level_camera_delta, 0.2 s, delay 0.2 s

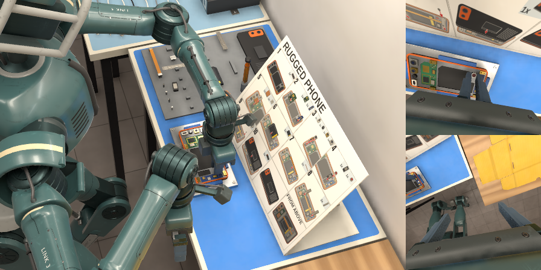R -24 1106 624, 0 100 0, 14 0 -99, 110. L 67 1327 921, 0 100 0, 30 0 -95, 11. Base. Camera 1360, 2 79 61, 100 -2 0

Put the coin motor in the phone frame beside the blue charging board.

R500500500 L500501500500500500515
